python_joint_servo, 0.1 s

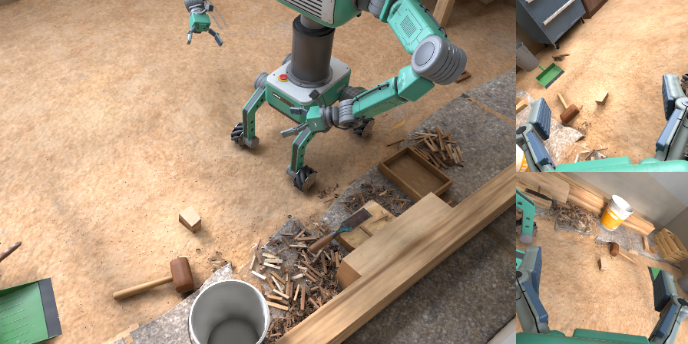R joints 132 74 -22 127 55 -42 -30, 274 -325 524, 48 82 -31, 86 -38 33, 116. L joints 109 52 15 127 -82 37 144, 397 213 545, 49 -79 -37, -87 -47 -15, 116. Torso joints 5. Base. Camera 1217 881 1613, -44 -43 -78, -69 72 -1
right.servo_j([2.303, 1.297, -0.387, 2.210, 0.963, -0.730, -0.524])
right.gripper.move(0.116)
left.servo_j([1.907, 0.913, 0.260, 2.222, -1.432, 0.647, 2.511])
left.gripper.move(0.116)
torso.move(0.005)
base.move(0.000, 0.000, 0.000)

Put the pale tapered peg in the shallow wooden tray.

left.servo_j([1.914, 0.912, 0.254, 2.221, -1.431, 0.638, 2.516])
left.gripper.move(0.112)
